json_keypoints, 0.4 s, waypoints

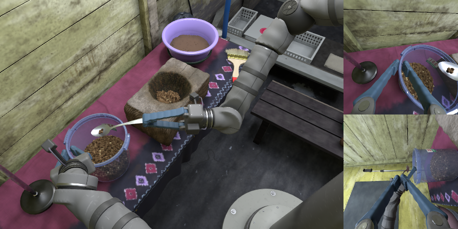R 599 117 228, 80 59 9, 12 -1 -99, 0. L 763 298 159, 70 -35 -61, -45 -89 0, 9. Camera 306 434 850, 31 -49 -81, -85 -52 -2
{"right": {"points": [503.0, 46.2, 216.9, 598.2, 116.8, 237.9, 600.6, 116.7, 217.5]}, "left": {"points": [678.4, 340.2, 233.1, 756.5, 284.8, 159.4, 769.4, 310.5, 159.3]}}

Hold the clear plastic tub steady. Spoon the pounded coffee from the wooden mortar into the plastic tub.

{"right": {"points": [516.4, 56.4, 293.9, 608.3, 130.8, 270.9, 607.4, 123.5, 252.3]}, "left": {"points": [678.1, 340.2, 233.0, 758.2, 288.9, 159.2, 767.2, 306.8, 159.2]}}
